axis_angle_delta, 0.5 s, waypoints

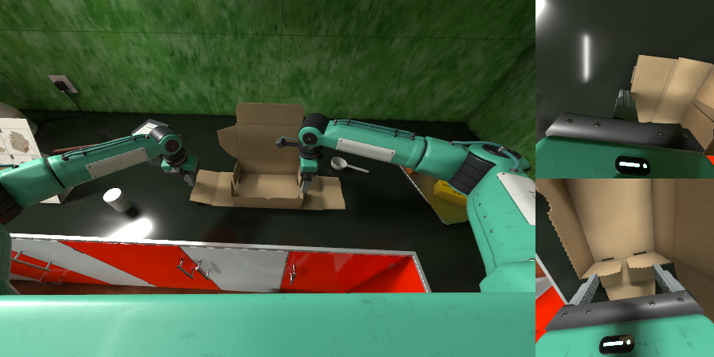R 576 -128 90, 1 0 -100, 100 -6 1, 100. L 595 288 35, 0 -9 -100, -5 -100 9, 0. Base. Head 0 52. Camera 130 2 653, 62 0 -79, -1 -100 0

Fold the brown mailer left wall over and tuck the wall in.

right position: -0.2 0.0 -0.9; rotation: -0.17 0.90 0.40 0.1; gripper: 10.0
left position: -0.1 -2.7 2.6; rotation: -1.00 -0.04 0.02 20.9; gripper: 0.0
base: 0.0 0.0 0.0
